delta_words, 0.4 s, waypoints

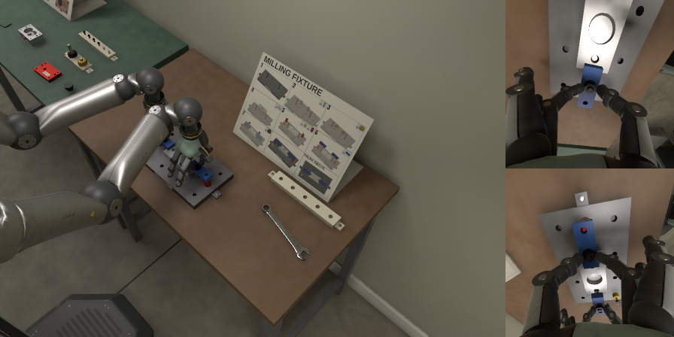R -172 1068 799, -1 100 0, -75 -1 -66, 17, tips 0 -19 144, 23 83 143, 0 15 146, -23 82 143. L -287 1068 912, 0 100 -1, -60 -1 -80, 18, tips 0 20 145, 23 -87 141, 0 -16 146, -23 -84 142. Base. Camera 1158, 0 81 59, 100 0 0

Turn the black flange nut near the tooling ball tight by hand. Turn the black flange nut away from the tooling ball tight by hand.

R up 2 ccw 1 open 8t500497500i500512493m500504500r500514492 L up 2 ccw 1 open 6t500502500i500490493m500496500r500488492 B500500500
